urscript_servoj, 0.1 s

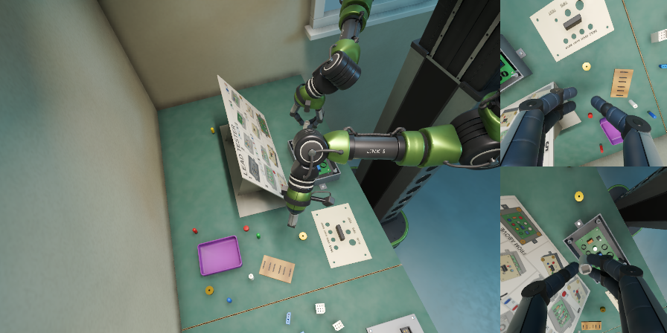R joints -50 -32 120 -41 -87 -91, 251 -133 185, 0 -1 -100, -79 61 -1, 10, tips 0 -14 145, 12 13 147, -12 13 147. L joints -26 -9 101 -39 -81 -104, 421 131 168, 0 0 -100, 68 73 0, 20, tips 0 19 145, 12 -18 146, -12 -18 147. Torso joints 832. Base. Camera 592 390 926, -12 -51 -85, -92 38 -9
servoj([-0.8688, -0.5524, 2.0946, -0.7094, -1.5266, -1.5954]) # right
rq_move(235) # right
set_thumb([0.000, -0.014, 0.145]) # right
set_index([0.012, 0.013, 0.147]) # right
set_middle([-0.012, 0.013, 0.147]) # right
servoj([-0.4517, -0.1504, 1.7542, -0.6746, -1.4078, -1.8208]) # left
rq_move(214) # left
set_thumb([0.000, 0.019, 0.145]) # left
set_index([0.012, -0.018, 0.146]) # left
set_middle([-0.012, -0.018, 0.147]) # left
set_torso([0.832])
set_base([0.000, 0.000, 0.0000])

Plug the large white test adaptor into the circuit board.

servoj([-1.1483, -0.4618, 1.9627, -0.6961, -1.5418, -1.5112]) # right
rq_move(255) # right
set_thumb([0.000, -0.010, 0.144]) # right
set_index([0.012, 0.009, 0.145]) # right
set_middle([-0.012, 0.009, 0.146]) # right
servoj([-0.4511, -0.1511, 1.7550, -0.6741, -1.4073, -1.8212]) # left
rq_move(213) # left
set_base([0.000, 0.000, 0.0001])
